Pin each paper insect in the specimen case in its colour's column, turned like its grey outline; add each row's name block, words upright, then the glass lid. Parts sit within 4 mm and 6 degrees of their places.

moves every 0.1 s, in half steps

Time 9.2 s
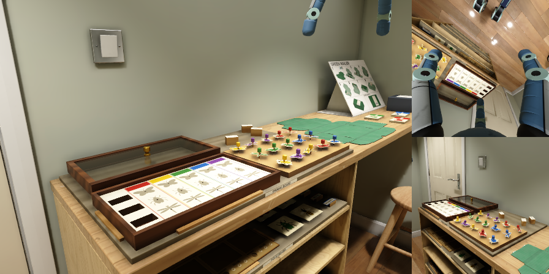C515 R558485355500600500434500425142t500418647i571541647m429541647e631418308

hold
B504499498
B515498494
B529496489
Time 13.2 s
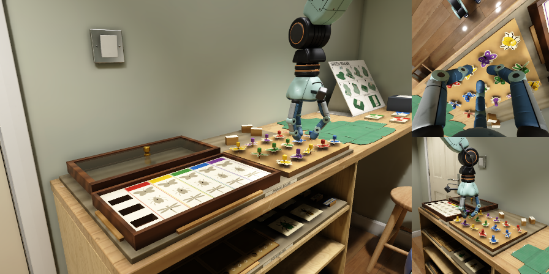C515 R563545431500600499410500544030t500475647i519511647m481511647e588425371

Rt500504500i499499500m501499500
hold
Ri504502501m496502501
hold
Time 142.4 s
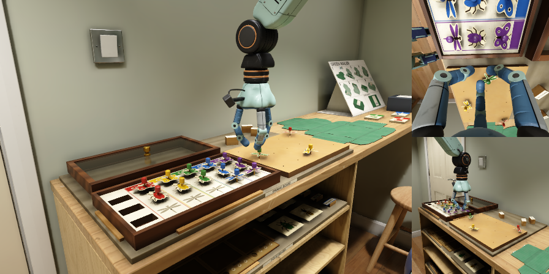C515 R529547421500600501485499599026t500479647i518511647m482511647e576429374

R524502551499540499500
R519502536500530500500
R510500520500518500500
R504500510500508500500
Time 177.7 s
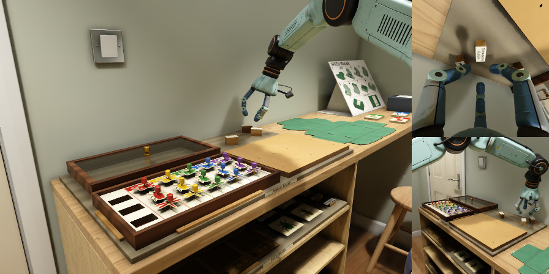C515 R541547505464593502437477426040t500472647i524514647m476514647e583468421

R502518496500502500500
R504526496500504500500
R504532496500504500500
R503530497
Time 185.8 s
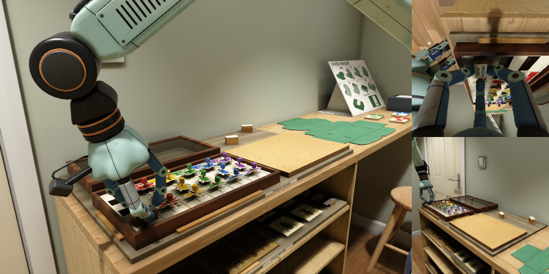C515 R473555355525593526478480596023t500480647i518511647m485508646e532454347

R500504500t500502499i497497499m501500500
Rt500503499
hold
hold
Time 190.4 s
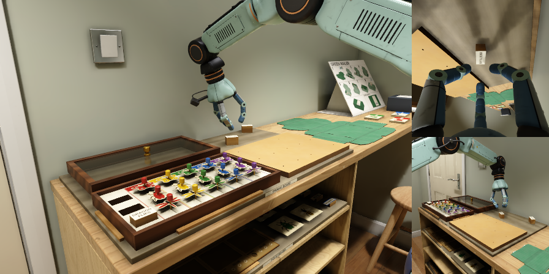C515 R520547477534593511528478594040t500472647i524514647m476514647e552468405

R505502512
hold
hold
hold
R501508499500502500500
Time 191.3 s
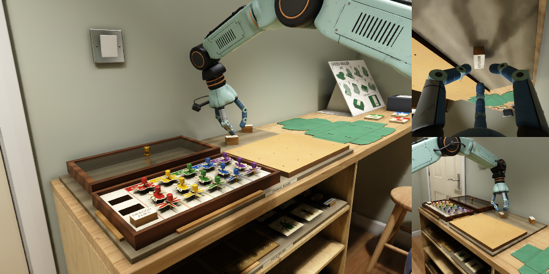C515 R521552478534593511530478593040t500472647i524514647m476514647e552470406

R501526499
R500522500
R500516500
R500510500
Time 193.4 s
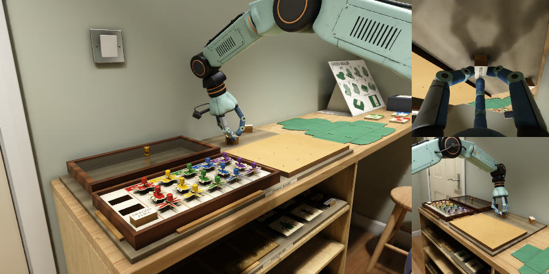C515 R521557478535593511531478593019t500481646i516511646m488507644e552472407

R499464499
R499450496i495492497
R494444487
R487448474497498500500
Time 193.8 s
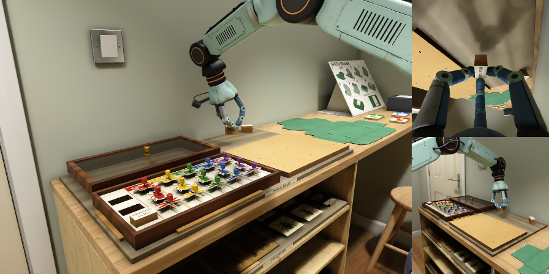C515 R520547476534593511530478593019t500481647i516511646m488507643e553467404

R474460453496494501500
R464476433496490501500
R458488417496488501500
R454496410494488503500
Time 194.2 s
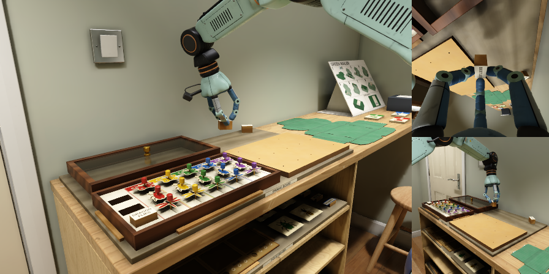C515 R514541465533594511525480595019t500481647i516510646m488507643e552459397

R451498407493488504500i496492497
R453500405493488504500
R453500405494488503500
R451500407493488501500
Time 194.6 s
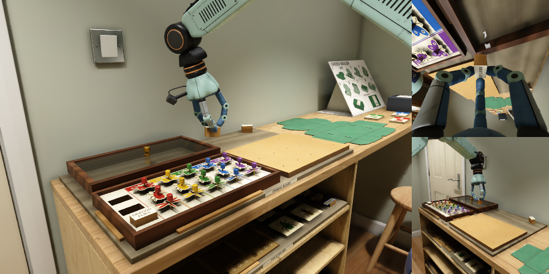C515 R503541442530595510515485598019t500481647i517510646m488507643e550452387

R453498408491488502500
R451500407491486502500
R453500405493486501500
R451500407493488501500
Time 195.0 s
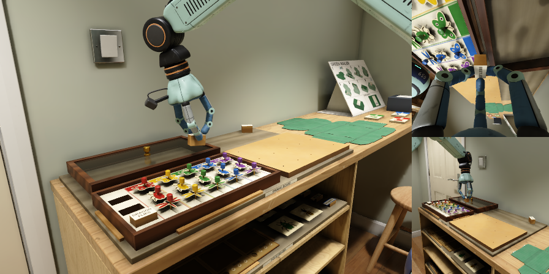C515 R492541421528596508505490599019t500481647i517510646m488507643e546449378

R450500405491488502500
R451500407491488502500
R453500408493488501500
R451500407493486501500
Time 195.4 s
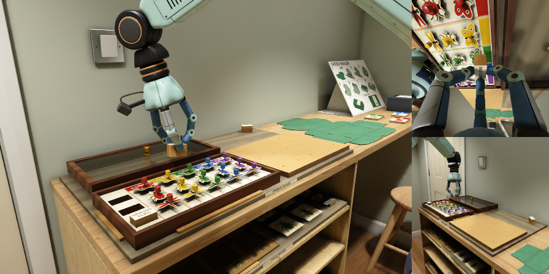C515 R482541400526596506496495600019t500481647i517510646m488507643e542450370

R451500407493486501500
R453500408492488500500
R453500408492488500500
R455502414493490501500
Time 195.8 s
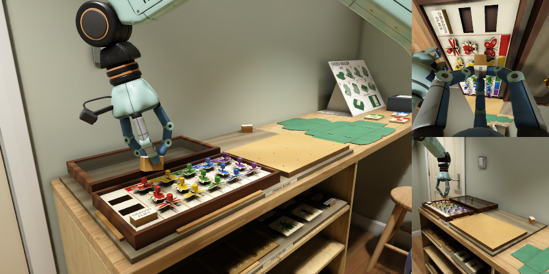C515 R472541382526596504487500599019t500481647i517510646m488507643e536453363

R463510429496492501500
R473520446497492500500
R483526467
R491528484497498500500
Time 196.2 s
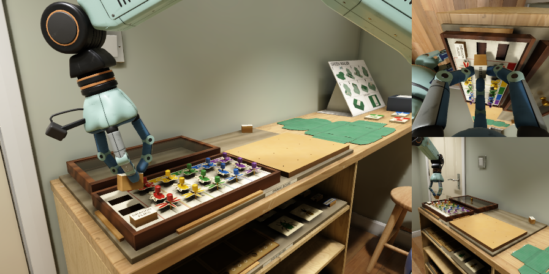C515 R465545367526596503481503598019t500481647i517510646m488507643e531458357

R496518496
R500512500
hold
hold
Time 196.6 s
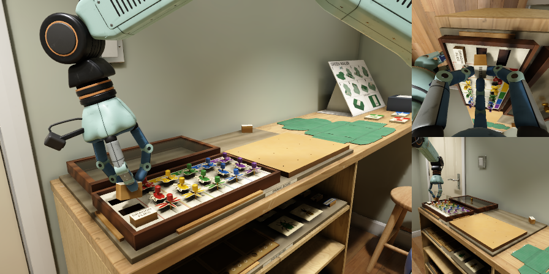C515 R465548367526596502480504598019t500481647i517510646m488507643e530459357

hold
R497504497502498496500
R496510496502498493500
R497516497
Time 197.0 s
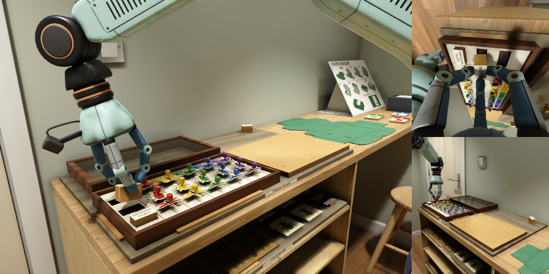C515 R464549366529596503480503598019t500481647i517510646m488507643e528461357

R500518500500500497500
R501514501
R500510503
R501508504
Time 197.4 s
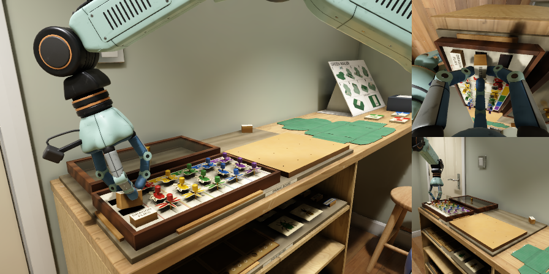C515 R464552366530595503480504598019t500481647i517510646m488507643e527463357

R501504504501500501500
R501502501506498500500
R503502497510498499500
R502506493517500501500
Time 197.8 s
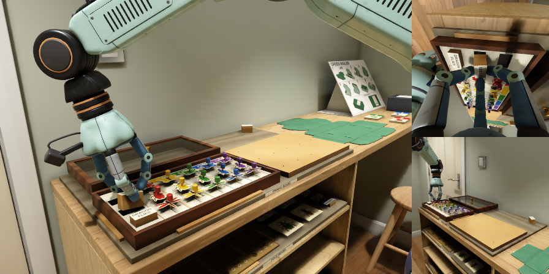C515 R465553367530595507479500598019t500481647i517510646m488507643e527463356

R499508490524500503500
R499508487530500503500
R499510487528500502500
R499510493520500501500
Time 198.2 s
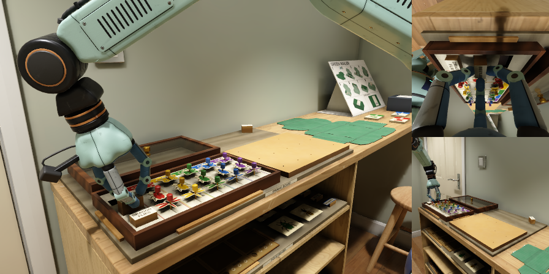C515 R465555365528593525479480596019t500481647i517510646m488507643e527462350

R500508497
hold
hold
hold
Rt500503499i498497499
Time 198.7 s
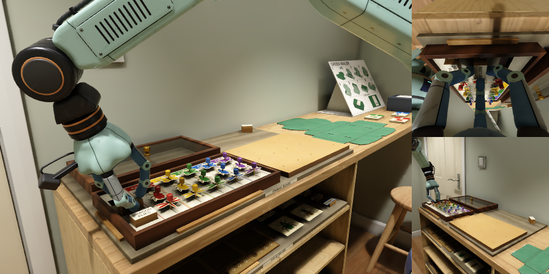C515 R465556364528592528479477595019t500481647i517510646m488507643e526462349

Rt500500499i500499500
Rt500498500i502501500m498501500
Rt500496500i503502500m496502501
Rm496502500
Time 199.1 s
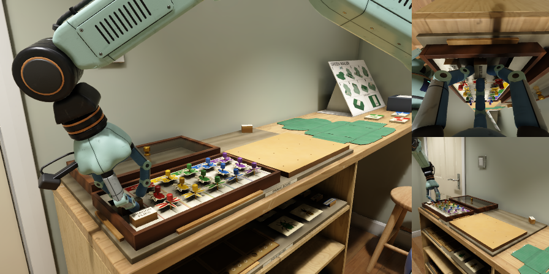C515 R465556365528592528479477595022t500479647i518511647m488507643e526462349

Rt500497500i502501500
Rm496502502
Rm495503503
hold
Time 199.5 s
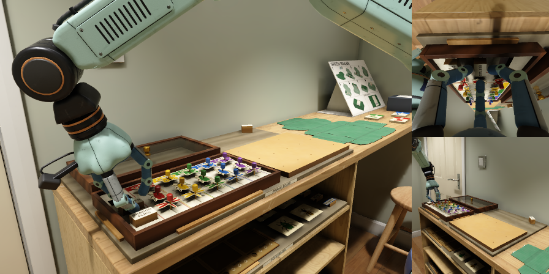C515 R465555364528592528479477595030t500475647i521512647m482510645e526462349

R500498500m497502501
hold
hold
hold
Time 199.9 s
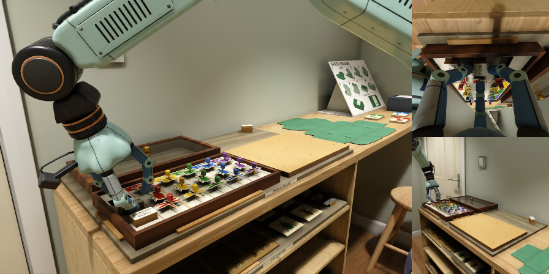C515 R465555364528592528479477595032t500475647i521512647m480512646e526462349

R500490500
R500478500t500495500i505503500m495503501
R501464501t500486500i513507500m487508501
R504456507499498499500m488507500
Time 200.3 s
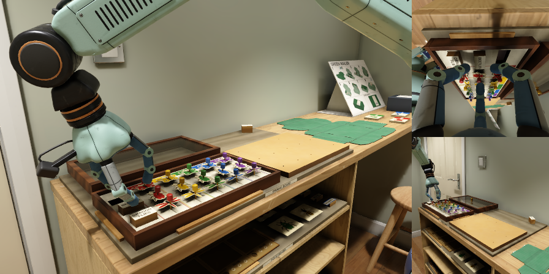C515 R465551365528592528479477595043t500470647i525515647m475514647e528460349

R512462522499492499500
R520474541499486501500
R532486565497478503500
R541494582496470501500
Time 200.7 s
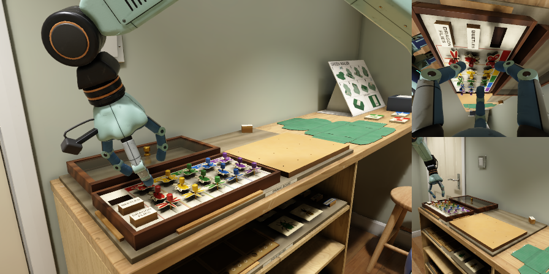C515 R470545376523593530467479592061t500462647i533519647m467519646e534453353

R546498590496466501500
R550500598496464501500
R550500598496464501500
R550500598497464500500
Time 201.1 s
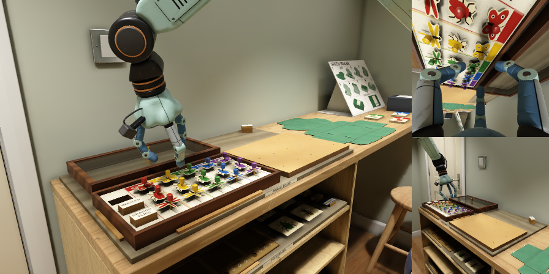C515 R479545394515594531446481582061t500461647i534519647m467519646e544444362

R550500598496462498500
R549500596494462500500
R549500596494464500500
R550500598496464498500
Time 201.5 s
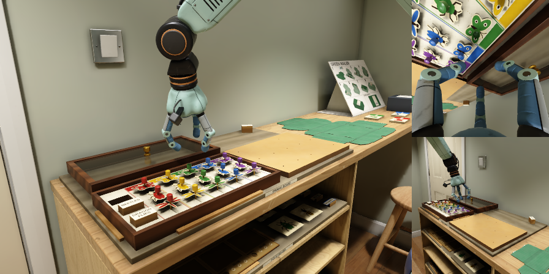C515 R491545419506595530423485562061t500461647i534519647m467519646e554439370

R549500596496464498500
R548500599496462498500
R548498599497462500500
R548498599499464499500
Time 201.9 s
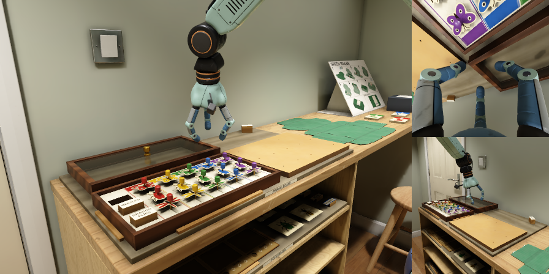C515 R501545440498596528409487538061t500461647i534519647m467519646e561438378

R550500600497462497500
R548502599497462497500
R548500599497462497500
R550500598497464497500
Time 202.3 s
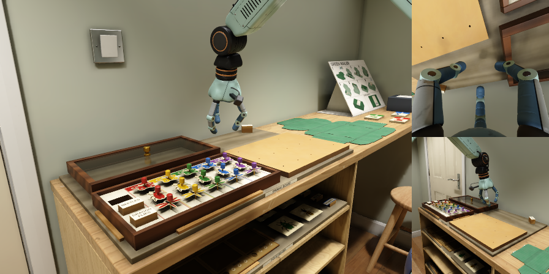C515 R510545460493597525402489515061t500461647i534519647m467519646e565441387

R548500599499462496500
R548500599499462496500
R547502597499462496500
R547502597499464496500
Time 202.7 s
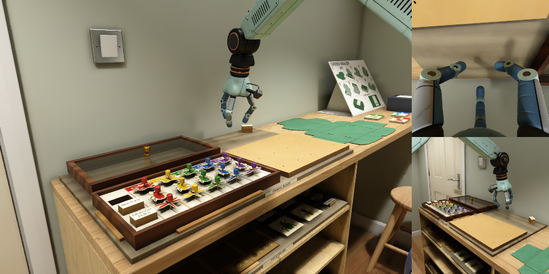C515 R522545484489597520402493484061t500461647i534519647m467519646e568449400

R548504599499464496500
R548506599499462496500
R546512593499464496500
R541518584500468497500
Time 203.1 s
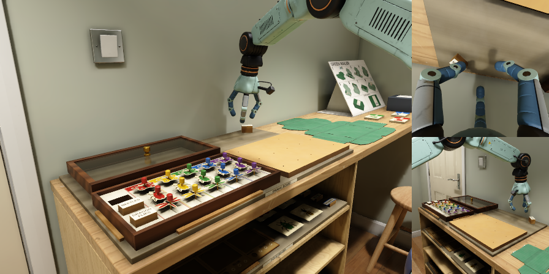C515 R532547504488598515409495458061t500461647i534519647m467519646e571464415

R530520567503474497500
R521516548501482499500
R511508525501490499500
R505504512
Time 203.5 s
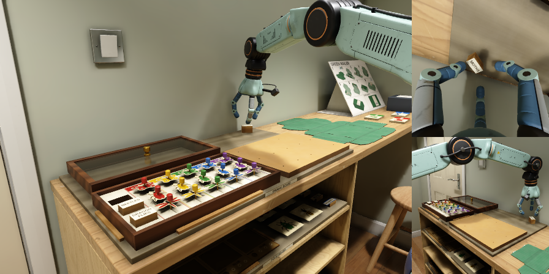C515 R536550513488598514415497447061t500461647i534519647m467519646e573478423

R501500504
R501502501500500500500
hold
hold
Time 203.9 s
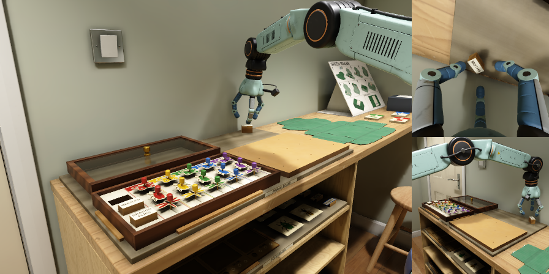C515 R537550514488598514415497447061t500461647i534519647m467519646e574479423

R500506497
R502516496500502500500
R503524495500504500500
R504528496
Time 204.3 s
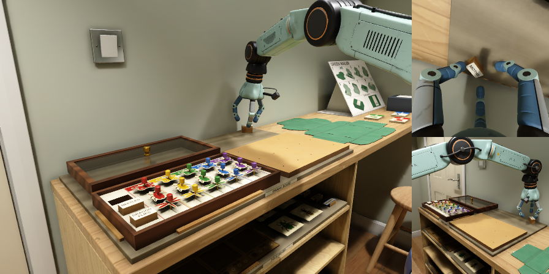C515 R537554513488598514414497449061t500461647i534519647m467519646e574478423

R503528497
R501526499
R500522500
R500518500
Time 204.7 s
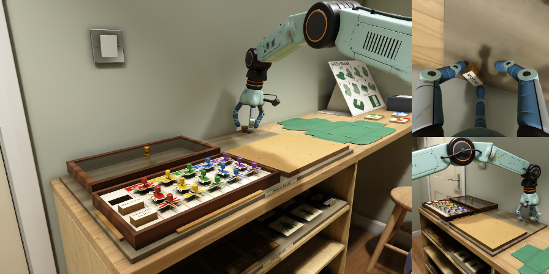C515 R537559513488598514414497449061t500461647i534519647m467519646e573479423

hold
R500502500
hold
Rt500505500i495497500m504498500
hold
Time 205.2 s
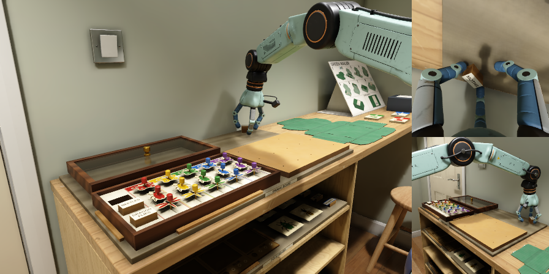C515 R537560513488598514414497449057t500464647i531518647m468518646e573480423

Rt500505500i495497500m504498500
Rt500504500i496498500m504498500
Rt500503499i497498499
Rt500505499i493496498m506497499
Rt500505499m505496498
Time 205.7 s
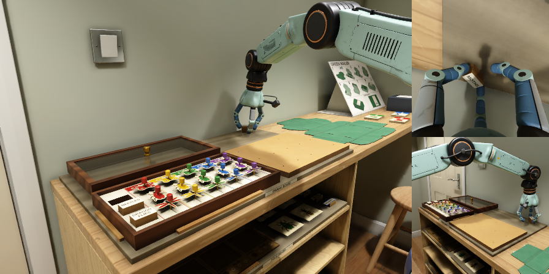C515 R537560513488598514414497449047t500469646i527515646m472517647e573480423

Rm505496498
Rt500505499
Rt500504499m502496499
Rt500503500i501501501m501496500
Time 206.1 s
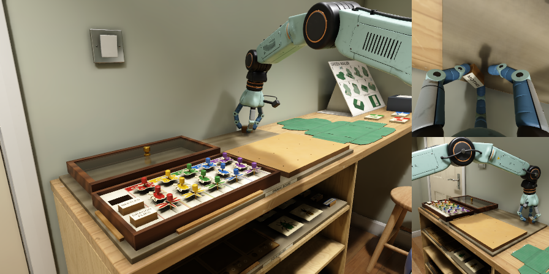C515 R537560513488598514414497449041t500470646i522512645m474517646e573480423

R500500500500510500500t500502500i502501501m500497500
R499498499500524500500t500501500i502502501
R497498497500532500500i502501500
R497498497500536500500
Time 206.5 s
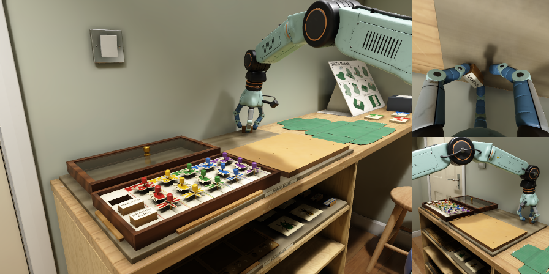C515 R537560512490598516407497462044t500469647i523514646m473516647e573479423

R497500497500538500500m501498499
R496500496500538500500m501498500
R496500496500536500500i501501501
R497500497500536500500m501499500
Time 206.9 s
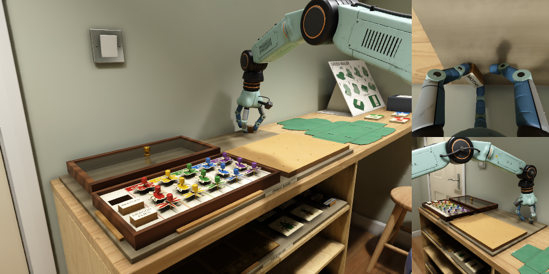C515 R537560512495598518401496490045t500469647i524514646m472517647e571478422

R499500499500536500500t500501499
R499502499500536500500
R497502497500528500500m500499500
Rt500500501m500499500
